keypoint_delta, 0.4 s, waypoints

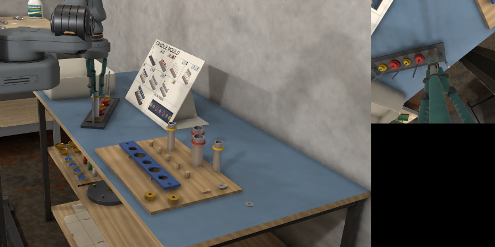R -316 562 1725, -1 100 1, 47 1 -88, 24. Base. Camera 693, 2 37 93, 100 -5 0

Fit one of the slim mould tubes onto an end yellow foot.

R499504501506501490498500505 B500500500
